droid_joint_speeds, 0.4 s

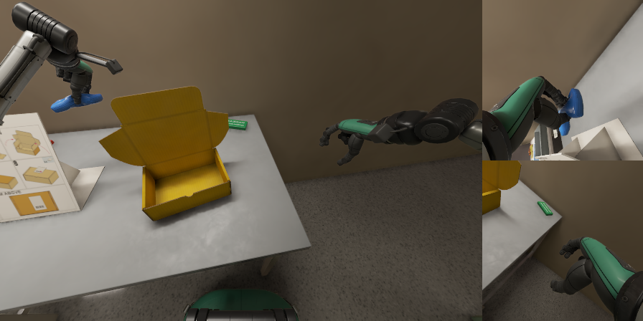R joints 34 82 -25 123 72 -51 23, 496 -271 940, 10 10 -99, 94 32 13, 60, tips 15 10 124, 23 85 126, 6 84 125, -10 40 66, -22 39 59. L joints 76 49 -40 78 23 -92 9, 627 487 1045, -12 53 -84, -97 -26 -3, 7, tips 14 -27 124, 24 -50 126, 7 -48 126, -10 -43 56, -22 -42 51. Torso joints 219. Base. Head 0 38. Camera 153 0 1269, 68 0 -73, 0 -100 0

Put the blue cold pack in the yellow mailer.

[0.00, 0.00, 0.00, 0.00, 0.00, 0.00, 0.00, 0.38, 0.000, 0.000, 0.000, 0.000, 0.000, 0.000, 0.000, 0.000, 0.000, 0.000, 0.000, 0.000, 0.000, 0.000, 0.000, 0.14, 0.03, 0.16, 0.54, 0.16, -0.65, 0.07, 1.00, 0.000, 0.000, 0.000, 0.000, 0.000, 0.000, 0.000, 0.000, 0.000, 0.000, 0.000, 0.000, 0.000, 0.000, 0.000, 0.000, 0.000, 0.000, 0.000, 0.00, 0.00]
